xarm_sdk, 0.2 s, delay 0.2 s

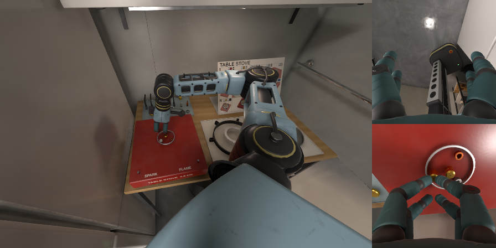R 432 -274 954, 15 12 -98, -66 75 0, 3, tips 18 -10 131, 19 9 131, -19 9 131, -19 -10 131. L 155 460 1133, -5 7 -100, 83 -55 -7, 112, tips 19 66 131, 19 -66 131, -19 -66 131, -19 66 131. Base. Head -50 47. Camera 101 -60 1395, 44 -52 -74, -76 -64 0
right.set_servo_cartesian([431.6, -274.1, 953.5, -179.8, 11.0, -138.7])
right.set_gripper_position(26)
right.move_thumb(18.3, -10.2, 131.2)
right.move_index(18.6, 9.4, 130.7)
right.move_middle(-18.6, 9.1, 130.8)
right.move_ring(-18.6, -9.7, 130.8)
left.set_servo_cartesian([155.3, 460.1, 1132.6, -175.7, -1.8, 56.4])
left.set_gripper_position(850)
left.move_thumb(18.6, 66.1, 131.1)
left.move_index(18.6, -66.1, 131.0)
left.move_middle(-18.6, -66.1, 131.0)
left.move_ring(-18.6, 66.1, 131.0)
base.move(0.0, 0.0, 0.0)
head.move(-49.9, 47.4)

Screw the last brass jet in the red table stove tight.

right.set_servo_cartesian([434.5, -292.0, 950.2, -180.1, 11.3, -203.3])
right.set_gripper_position(34)
right.move_thumb(18.8, -10.1, 130.9)
right.move_index(18.6, 10.2, 131.5)
right.move_middle(-18.6, 8.9, 131.1)
right.move_ring(-18.6, -9.3, 130.6)
left.set_servo_cartesian([155.6, 459.6, 1132.8, -175.7, -1.9, 56.4])
